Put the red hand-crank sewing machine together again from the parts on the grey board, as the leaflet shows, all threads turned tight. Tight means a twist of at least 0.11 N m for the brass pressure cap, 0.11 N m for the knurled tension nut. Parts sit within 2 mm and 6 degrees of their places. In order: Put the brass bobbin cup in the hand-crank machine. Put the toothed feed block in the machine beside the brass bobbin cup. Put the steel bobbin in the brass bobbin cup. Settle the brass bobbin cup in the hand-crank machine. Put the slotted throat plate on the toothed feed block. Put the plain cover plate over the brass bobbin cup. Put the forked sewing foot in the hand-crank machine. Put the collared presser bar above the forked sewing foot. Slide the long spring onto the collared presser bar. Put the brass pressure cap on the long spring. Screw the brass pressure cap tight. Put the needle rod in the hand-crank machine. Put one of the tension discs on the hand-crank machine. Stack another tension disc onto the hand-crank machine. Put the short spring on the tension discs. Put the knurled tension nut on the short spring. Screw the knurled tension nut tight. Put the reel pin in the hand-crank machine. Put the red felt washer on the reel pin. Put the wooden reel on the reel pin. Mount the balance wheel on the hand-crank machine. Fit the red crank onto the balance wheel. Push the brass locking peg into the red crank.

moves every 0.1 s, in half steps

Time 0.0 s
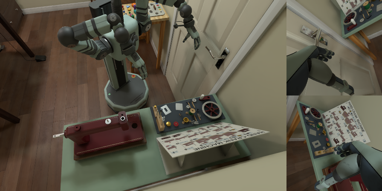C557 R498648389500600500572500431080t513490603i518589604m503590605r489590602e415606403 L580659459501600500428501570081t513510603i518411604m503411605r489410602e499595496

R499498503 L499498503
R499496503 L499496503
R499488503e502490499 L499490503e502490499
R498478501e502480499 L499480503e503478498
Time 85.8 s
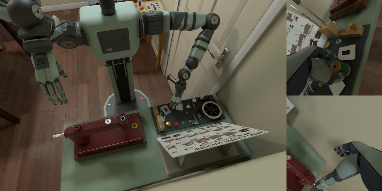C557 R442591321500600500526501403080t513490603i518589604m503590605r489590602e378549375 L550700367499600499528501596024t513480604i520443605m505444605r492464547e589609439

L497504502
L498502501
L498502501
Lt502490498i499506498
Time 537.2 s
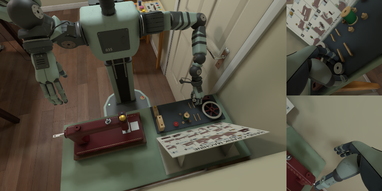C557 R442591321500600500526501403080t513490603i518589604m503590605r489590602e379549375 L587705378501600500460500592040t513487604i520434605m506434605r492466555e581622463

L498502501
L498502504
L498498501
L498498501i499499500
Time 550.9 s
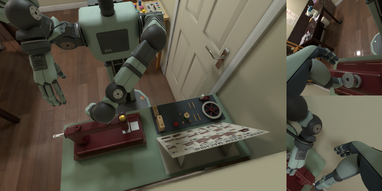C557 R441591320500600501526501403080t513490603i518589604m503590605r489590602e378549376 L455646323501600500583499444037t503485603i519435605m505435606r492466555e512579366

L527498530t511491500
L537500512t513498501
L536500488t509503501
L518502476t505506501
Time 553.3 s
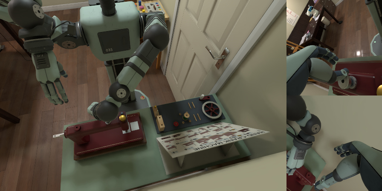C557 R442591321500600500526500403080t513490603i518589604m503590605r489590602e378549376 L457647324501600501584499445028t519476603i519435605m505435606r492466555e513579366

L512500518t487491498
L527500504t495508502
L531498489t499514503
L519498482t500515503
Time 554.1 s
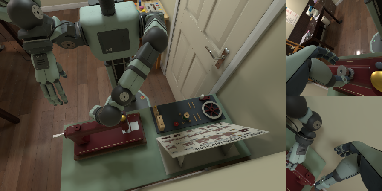C557 R442591320500600501526501403080t513490603i518589604m503590605r489590602e379549375 L459647319501600501584500445046t513494605i519435605m505435606r492466555e513581365

L472500512t492501499
L485496524t496498500
L499496534t499494500
L514498532t503492501
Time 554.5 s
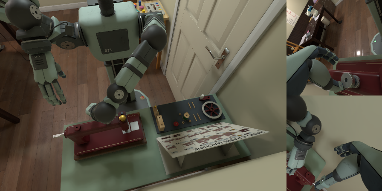C557 R442591320500600501526501403080t513490603i518589604m503590605r489590602e378549376 L456647323501600500583499445048t499496602i519435605m505435606r492466555e512579366

L525498527t510490501
L532498515t515489502
L533498502t520489503
L523500494t523488503
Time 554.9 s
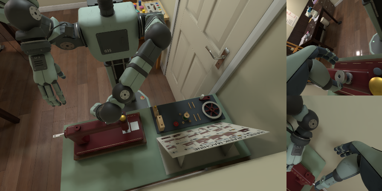C557 R442591320500600501526501403080t513490603i518589604m503590605r489590602e378549376 L461647322501600501583499444045t502493603i519435605m505435606r492466555e516577366

L505500489t523486502
L487500487t518486499
L476500489t511489498
L473500499t505489498
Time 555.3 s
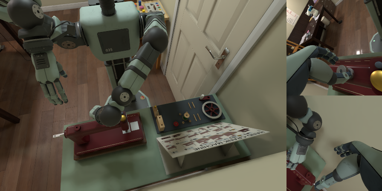C557 R442591321500600501526501403080t513490603i518589604m503590605r489590602e378549376 L459647319502600501584499445042t526490604i519435605m505435606r492466555e513581365

L472500512t502488498
L478500524t498485499
L484500534t495481499
L498498533t492479499
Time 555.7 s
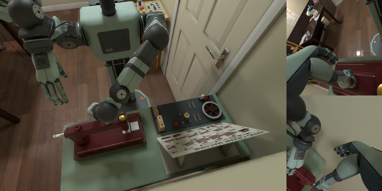C557 R442591321500600500526500403080t513490603i518589604m503590605r489590602e378549376 L457647324501600501583499445034t527482604i519435605m505435606r492466555e513579366

L513498520t490486499
L526500502t488501500
L530500487t490509501
L518500481t493511501
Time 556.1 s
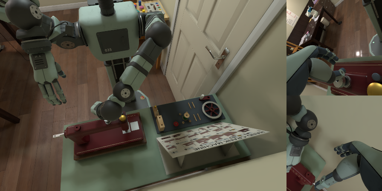C557 R442591321500600500526501403080t513490603i518589604m503590605r489590602e378549376 L461647324501600501583499445028t519476603i519435605m505435606r492466555e516577366

L505500475t493514502
L502500477t492511501
L506500484t490508500
L506500494
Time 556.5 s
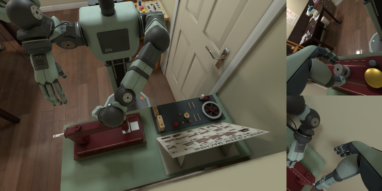C557 R442591320500600501526501403080t513490603i518589604m503590605r489590602e378549375 L462648319501600501583499445041t510489604i519435605m505435606r492466555e514581365

Lt500499500
Lt503496500
hold
hold
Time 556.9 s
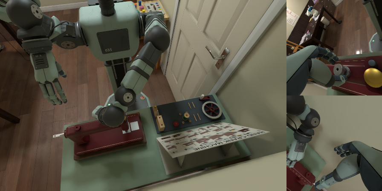C557 R442591321500600500526500403080t513490603i518589604m503590605r489590602e378549376 L462647319501600501583499445039t512487604i519435605m505435606r492466555e515581365

hold
hold
L501500502
hold
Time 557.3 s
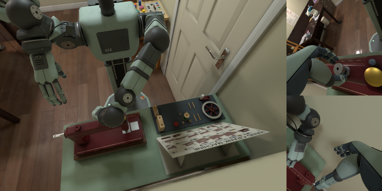C557 R442591320500600501526501403080t513490603i518589604m503590605r489590602e378549376 L462648319501600501583499445038t512486604i519435605m505435606r492466555e514581365

hold
L507494503498500501500t500499500i500501500m500502500
L510492501497496502500m500501499
L508494502497476502500t500496500i500502500m500503499
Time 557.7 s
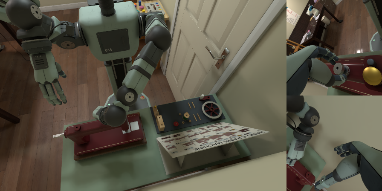C557 R442591320500600501526501403080t513490603i518589604m503590605r489590602e378549376 L463647318500600500585499448037t512486604i519436605m505437605r492466555e516580365

L504496502498452501500t500499500i500501500m500502500e547484509
L502496503500428500500m500500501
L502498503500412500500t500495500i500503500m500502500
L502498503498408501500t500499500i500501500m500501500
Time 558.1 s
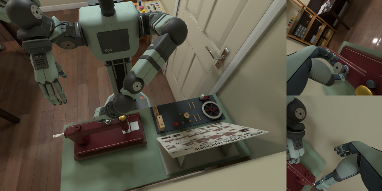C557 R442591321500600501526501403080t513490603i518589604m503590605r489590602e378549376 L464647318500600500600500503032t513483604i519438605m505438605r492466555e529575369

L502498503498408501500t500498500i500501500m500502499
L499498503500406500500t500501500m500501500
L498498501500406500500i500501500m500499500e502482511
L498498501500406500500m500499500
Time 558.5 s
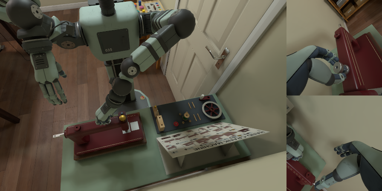C557 R442591321500600500526501403080t513490603i518589604m503590605r489590602e378549376 L464647319500600500574500568031t512483604i519439605m505439605r492466555e534570373

L501498502500404500500
L501498502498404501500
L501498502498410501500
L498498501500422500500e417498495
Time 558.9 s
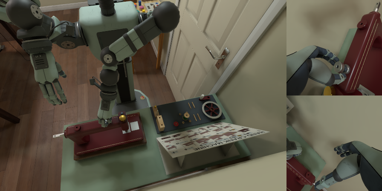C557 R442591321500600500526501403080t513490603i518589604m503590605r489590602e378549376 L464647319500600499513501599031t512483604i519439605m505438605r492466555e521565373

L500500500499440498500
L501500502499466498500
L502498503500488500500
hold
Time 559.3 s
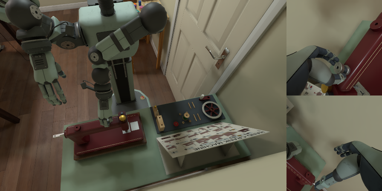C557 R442591320500600501526501403080t513490603i518589604m503590605r489590602e379549376 L463647318500600499491501600031t512483604i519439605m505438605r492466555e511565373

hold
hold
hold
Lt500497500i500503500m500503500
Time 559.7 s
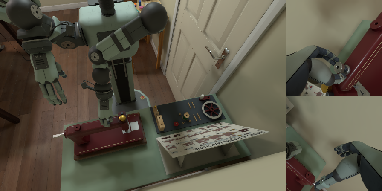C557 R442591321500600501526501403080t513490603i518589604m503590605r489590602e379549376 L463647319500600499491501600031t512483604i519439605m505438605r492466555e511565373

L500500500t500495500i500504500m500504500
Li500504500m500504500
Lt500496500i500504500m500504500
Lt500496500i501504500m500504500
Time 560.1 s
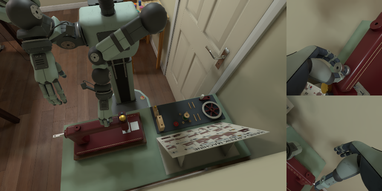C557 R442591321500600500526501403080t513490603i518589604m503590605r489590602e379549376 L463647318500600499491501600022t513478604i519444605m505443605r492466555e511566373

L502498503500504500500t500501500i500505500m500504500
L502498503500522500500i500499500m500502500
L502498503500544500500t500495499i499502499
L502500503500564500500t501489498i499504499m500503499r500500498
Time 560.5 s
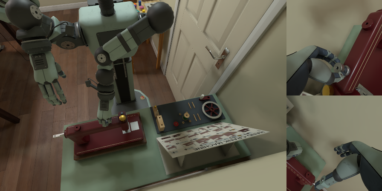C557 R442591320500600501526501403080t513490603i518589604m503590605r489590602e379549376 L463647318501600500515500599020t513478604i520445605m505445605r492466555e516565373

L502498503500580500500t501486496i499506498m500505497
L502498503500586500500r500500497
L503498501501586502500t500488497i500507498m500507498e563530494
L501498502501586502500r500500498
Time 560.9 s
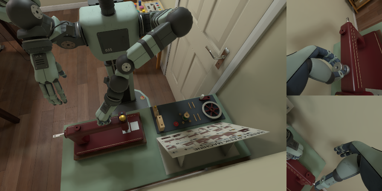C557 R442591321500600500526500403080t513490603i518589604m503590605r489590602e378549376 L463647318501600500572499570018t514476604i520446605m505445605r492466552e532569373

L501498502500586500500r500500498
L501498502500588500500t499488497r500500498
L501498502501588502500
L501498502501586502500r500500498
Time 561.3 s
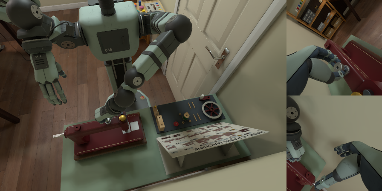C557 R442591321500600500526500403080t513490603i518589604m503590605r489590602e378549376 L463647318501600500599499510018t513477604i521446605m506445605r492466550e532573370

L501498502500586500500
L501500502500586500500
L501500502500584500500m499506497r500499498
L501498502500572500500
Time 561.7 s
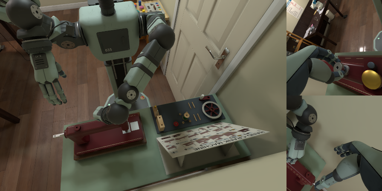C557 R442591321500600500526500403080t513490603i518589604m503590605r489590602e378549376 L464647318500600500586500449018t513477604i521446605m505446605r492466548e519579366

L501498502500554500500
L501498502500530500500
L501498502500510500500r499499500
hold
